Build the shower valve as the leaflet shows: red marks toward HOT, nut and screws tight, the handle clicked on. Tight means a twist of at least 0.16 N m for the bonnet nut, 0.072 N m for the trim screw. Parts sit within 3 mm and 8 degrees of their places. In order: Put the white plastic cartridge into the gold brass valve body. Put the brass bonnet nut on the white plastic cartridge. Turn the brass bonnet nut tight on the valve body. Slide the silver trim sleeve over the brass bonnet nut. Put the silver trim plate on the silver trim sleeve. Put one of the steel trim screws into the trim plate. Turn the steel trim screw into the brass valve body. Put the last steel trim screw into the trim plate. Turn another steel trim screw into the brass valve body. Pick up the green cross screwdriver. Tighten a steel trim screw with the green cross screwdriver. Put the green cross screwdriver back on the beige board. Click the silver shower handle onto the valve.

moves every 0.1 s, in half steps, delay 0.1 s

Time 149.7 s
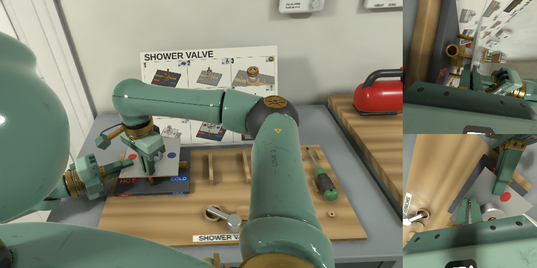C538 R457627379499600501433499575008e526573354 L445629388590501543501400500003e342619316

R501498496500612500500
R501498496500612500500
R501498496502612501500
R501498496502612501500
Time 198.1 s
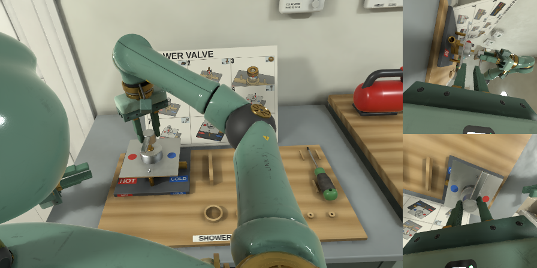C538 R457610393500600499417499444033e516578355 L421622376590501544500400500017e325609299

R499506502502500501500e500504500
hold
R501498498
hold
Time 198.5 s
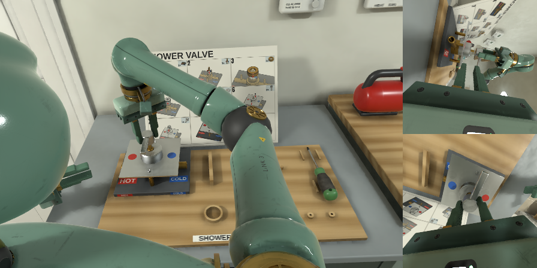C538 R456612394499600501418500442033e515579355 L422622376590501544501400500017e325609299

hold
R500496500
hold
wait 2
R500500500498498499500
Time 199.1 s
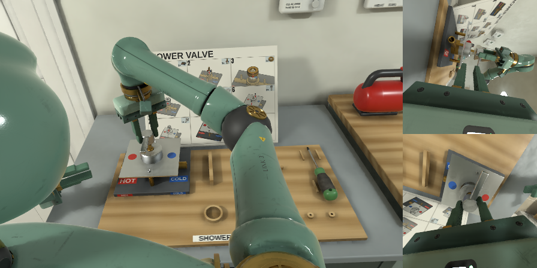C538 R457612394499600501418500443033e514579355 L422622376590501544501400500017e325609299

R499504502
R497512500498498499500
R500522500
R501524498
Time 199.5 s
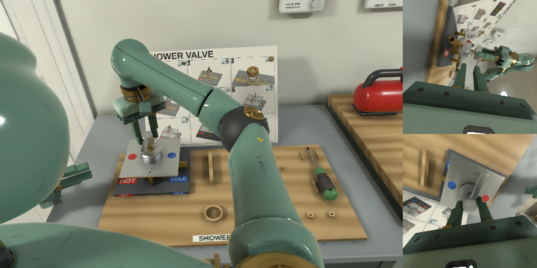C538 R456614394500600499419500442033e513579355 L422622376590501544501400500017e325609299

R501526498
R501532498
R501538498
R501528498
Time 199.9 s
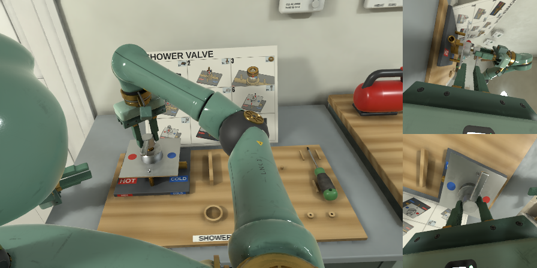C538 R456615394501600500419501442033e513581355 L422622376590500544501400500017e325609299

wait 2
R498508499
hold
R498504499
R498502499
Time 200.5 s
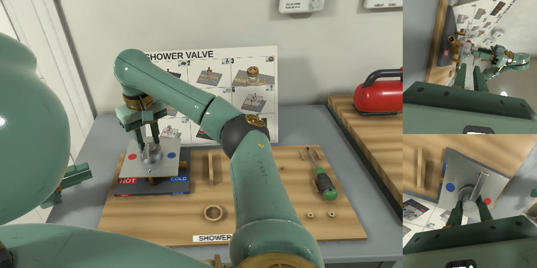C538 R456618394500600500419500442033e514584355 L422622376590501544501400500017e325609299

R498498499
R498496499
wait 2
R498498499500500500523
hold
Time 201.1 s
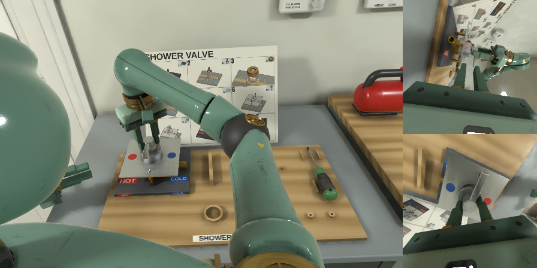C538 R456618394500600500419500442033e514583355 L422622376590501544501400500017e325609299

hold
R501496498
R501478498
R501454498
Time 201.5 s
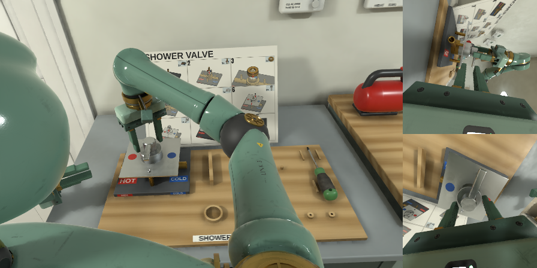C538 R456617394500600500419500442056e514583355 L422622376590501544501400500017e325609299

R500428500
R500416500
R501422498
R500440497
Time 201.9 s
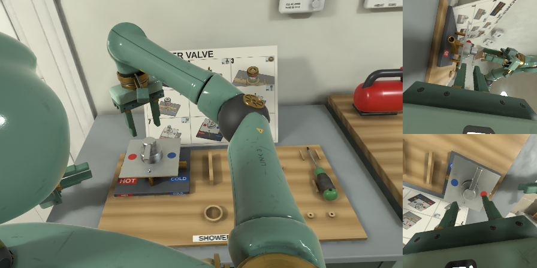C538 R456602394500600500419500442056e513573355 L422622376590501544500400500017e325609299

R500466500
R500488500
hold
hold
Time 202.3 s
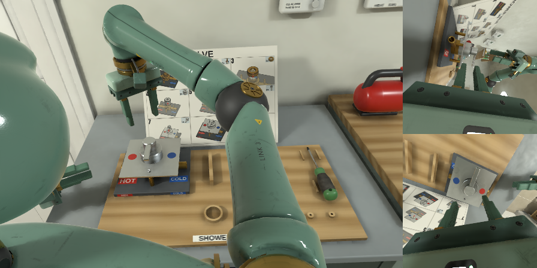C538 R456596394500600500419500442056e512566355 L422622376590501544500400500017e325609299

hold
hold
hold
hold
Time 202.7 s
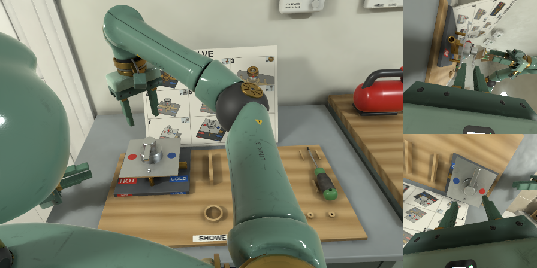C538 R456597394500600500419500442056e512566355 L422622376590501544501400500017e325609299

hold
hold
hold
hold
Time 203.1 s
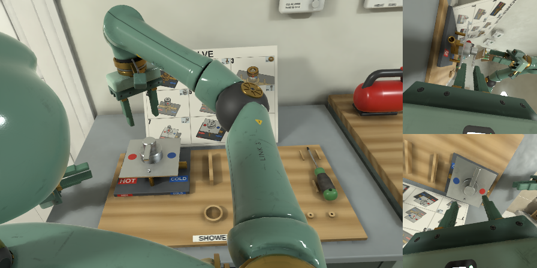C538 R456597394500600500419500442056e512566355 L422622376590501544501400500017e325609299

done
